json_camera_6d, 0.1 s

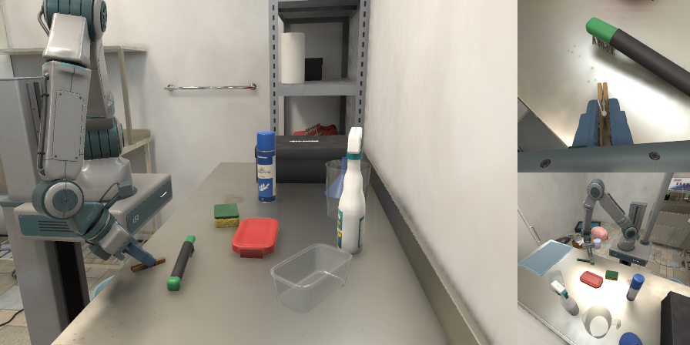R -236 183 814, 54 61 58, 59 20 -78, 11. Camera 1306, -2 -96 -27
{"arm": {"position": [-0.236, 0.183, 0.814], "rotation": [0.592, -0.766, 0.251, 0.594, 0.204, -0.778], "gripper": 0.011}}

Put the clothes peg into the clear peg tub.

{"arm": {"position": [-0.237, 0.155, 0.804], "rotation": [0.602, -0.759, 0.249, 0.587, 0.208, -0.782], "gripper": 0.000}}
